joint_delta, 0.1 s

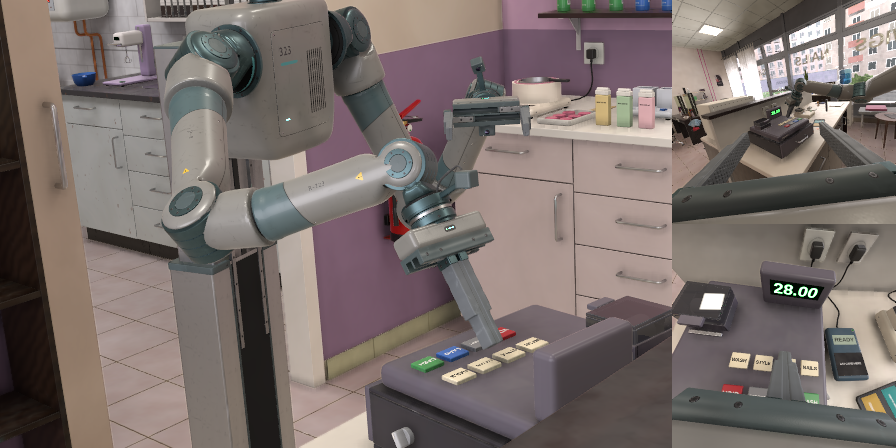R joints 45 49 -30 85 39 -80 -144, 758 -545 176, 53 -20 -83, -36 -93 0, 0. L joints 13 14 -5 137 -109 69 -23, 507 30 332, 42 -90 -7, -91 -42 0, 128. Torso joints 852. Camera 1315 -1749 708, -53 81 -26, 85 53 -8

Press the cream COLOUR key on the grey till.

R483504506494499518494501 L501500500500500500500500
